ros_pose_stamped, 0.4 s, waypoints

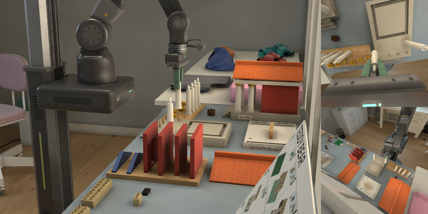R 376 5 162, 0 1 -100, -9 -100 -1, 18. Base. Camera 757 -1552 521, -27 93 -27, 96 27 -1
pose: {position: {x: 0.3763, y: 0.0047, z: 0.1616}, orientation: {x: -0.999, y: 0.046, z: 0.002, w: 0.006}}
gripper: {position: 0.0183}
base: {forward: 0.0000, left: 0.0000, turn_left: 0.000}

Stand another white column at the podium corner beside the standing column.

pose: {position: {x: 0.3400, y: -0.1467, z: 0.1788}, orientation: {x: -0.999, y: 0.054, z: -0.001, w: 0.001}}
gripper: {position: 0.0005}
base: {forward: -0.0001, left: 0.0000, turn_left: 0.000}
